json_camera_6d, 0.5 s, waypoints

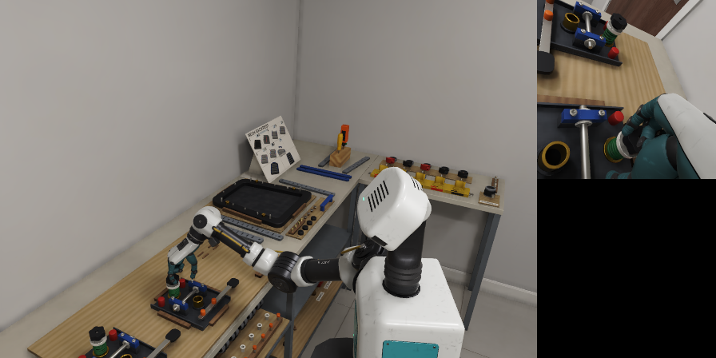R -285 328 1367, -2 91 42, -89 17 -42, 30, tips 15 13 124, 17 73 125, 7 44 74, -10 40 66, -21 39 60. Base. Camera 1773, 2 -91 -42
{"arm": {"position": [-0.285, 0.328, 1.367], "rotation": [0.459, 0.377, -0.804, -0.888, 0.175, -0.425], "gripper": 0.030, "thumb": [0.015, 0.013, 0.124], "index": [0.017, 0.073, 0.125], "middle": [0.007, 0.044, 0.074], "ring": [-0.010, 0.040, 0.066], "little": [-0.021, 0.039, 0.060]}, "base": [0.000, 0.000, 0.000]}

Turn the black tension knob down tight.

{"arm": {"position": [-0.306, 0.314, 1.403], "rotation": [0.462, 0.379, -0.802, -0.887, 0.176, -0.428], "gripper": 0.036, "thumb": [0.015, 0.012, 0.124], "index": [0.014, 0.083, 0.126], "middle": [0.007, 0.043, 0.073], "ring": [-0.010, 0.040, 0.066], "little": [-0.021, 0.039, 0.059]}, "base": [0.000, 0.000, 0.000]}
